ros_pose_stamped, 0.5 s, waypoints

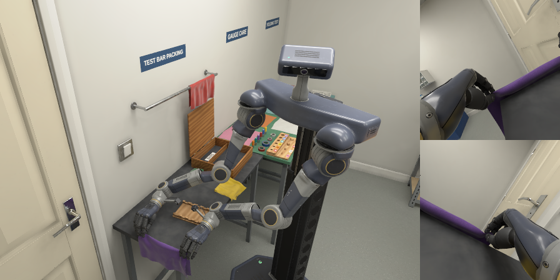R 623 -252 833, 50 41 -76, 69 35 64, 0, tips 13 45 123, 21 57 126, 4 57 125, -12 51 121, -27 53 110. L 525 -61 832, 63 16 -76, -69 -35 -64, 0, tips 15 -44 123, 21 -56 125, 4 -55 124, -12 -50 120, -27 -53 109. Base. Camera 897 695 1831, -48 -73 -48, -84 54 1
right_pose: {position: {x: 0.6229, y: -0.2520, z: 0.8327}, orientation: {x: 0.471, y: 0.811, z: 0.324, w: 0.120}}
right_gripper: {position: 0.0000}
right_thumb: {thumb_x: 0.0135, thumb_y: 0.0450, thumb_z: 0.1229}
right_index: {index_x: 0.0215, index_y: 0.0566, index_z: 0.1255}
right_middle: {middle_x: 0.0041, middle_y: 0.0573, middle_z: 0.1247}
right_ring: {ring_x: -0.0118, ring_y: 0.0509, ring_z: 0.1206}
right_little: {little_x: -0.0275, little_y: 0.0533, little_z: 0.1096}
left_pose: {position: {x: 0.5247, y: -0.0612, z: 0.8321}, orientation: {x: -0.786, y: 0.512, z: -0.234, w: 0.254}}
left_gripper: {position: 0.0000}
left_thumb: {thumb_x: 0.0149, thumb_y: -0.0438, thumb_z: 0.1228}
left_index: {index_x: 0.0208, index_y: -0.0561, index_z: 0.1254}
left_middle: {middle_x: 0.0040, middle_y: -0.0554, middle_z: 0.1244}
left_ring: {ring_x: -0.0124, ring_y: -0.0500, ring_z: 0.1204}
left_little: {little_x: -0.0275, little_y: -0.0528, little_z: 0.1093}
base: {forward: 0.0000, left: 0.0000, turn_left: 0.000}

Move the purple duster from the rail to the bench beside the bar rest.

right_pose: {position: {x: 0.5483, y: -0.2901, z: 0.8228}, orientation: {x: 0.464, y: 0.803, z: 0.350, w: 0.136}}
right_gripper: {position: 0.0004}
right_thumb: {thumb_x: 0.0172, thumb_y: 0.0599, thumb_z: 0.1168}
right_index: {index_x: 0.0202, index_y: 0.0445, index_z: 0.1207}
right_middle: {middle_x: 0.0045, middle_y: 0.0541, middle_z: 0.1228}
right_ring: {ring_x: -0.0123, ring_y: 0.0513, ring_z: 0.1211}
right_little: {little_x: -0.0273, little_y: 0.0537, little_z: 0.1096}
left_pose: {position: {x: 0.4493, y: -0.0986, z: 0.8227}, orientation: {x: -0.776, y: 0.509, z: -0.247, w: 0.279}}
left_gripper: {position: 0.0001}
left_thumb: {thumb_x: 0.0171, thumb_y: -0.0580, thumb_z: 0.1168}
left_index: {index_x: 0.0201, index_y: -0.0455, index_z: 0.1212}
left_middle: {middle_x: 0.0043, middle_y: -0.0515, middle_z: 0.1226}
left_little: {little_x: -0.0275, little_y: -0.0527, little_z: 0.1093}
base: {forward: 0.0001, left: 0.0000, turn_left: 0.000}
